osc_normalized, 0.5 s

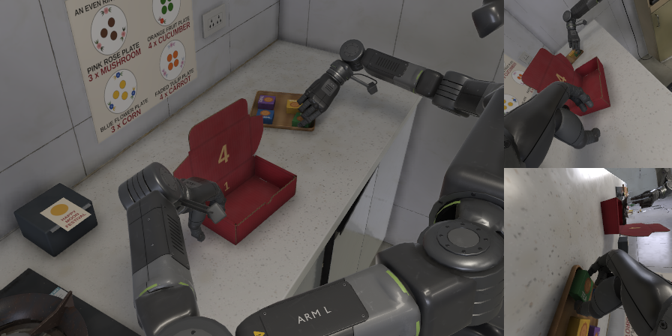R 572 -388 26, 57 15 -81, -25 97 0, 33, tips 15 12 125, 15 77 125, 6 43 74, -10 40 66, -21 39 59. L 461 182 121, 2 -14 -99, -17 98 -14, 40, tips 15 -19 124, 24 -74 125, 6 -74 125, -10 -40 66, -21 -39 60. Base. Camera 14 676 777, 45 -65 -62, -82 -57 0

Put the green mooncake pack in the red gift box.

[0.001, 0.005, -0.004, 0.000, 0.000, 0.000, 0.70, 0.006, 0.078, -0.012, 0.010, -0.070, -0.014, 0.000, -0.001, -0.018, 0.001, -0.001, -0.017, -0.003, 0.003, -0.016, 0.000, 0.000, 0.000, 0.000, 0.000, 0.000, 0.17, 0.000, 0.000, 0.000, 0.000, 0.000, 0.000, 0.000, 0.000, 0.000, 0.000, 0.000, 0.000, 0.000, 0.000, 0.000, 0.000, 0.000, 0.000]
